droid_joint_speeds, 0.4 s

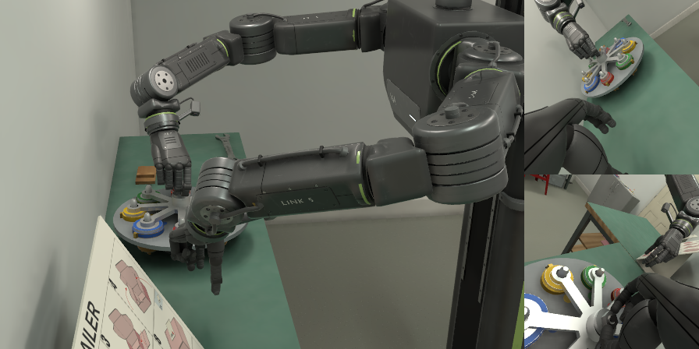R joints 84 20 -95 70 121 -63 -67, 539 2 883, 0 0 -100, -28 96 0, 8, tips 14 25 91, 15 54 92, 6 36 63, -8 33 55, -18 33 50. L joints 92 66 -108 94 122 -50 -58, 507 282 877, 0 0 -100, -34 94 0, 62, tips 13 -2 105, 20 -77 106, 5 -77 105, -9 -34 55, -18 -33 50. Torso joints 679. Base. Camera 539 1175 1419, -12 -91 -39, -99 13 1

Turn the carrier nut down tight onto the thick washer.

[0.27, 0.26, -0.43, 0.67, -0.51, 0.93, 1.60, 0.96, 0.001, 0.004, -0.005, 0.001, -0.009, -0.006, 0.000, 0.000, -0.005, 0.000, 0.000, -0.003, 0.001, 0.000, -0.004, -0.01, 0.00, 0.00, 0.00, 0.00, 0.01, 0.00, 0.22, 0.000, 0.000, 0.000, 0.000, 0.000, 0.000, 0.000, 0.000, 0.000, 0.000, 0.000, 0.000, 0.000, 0.000, 0.000, 0.003, 0.000, 0.000, 0.000]
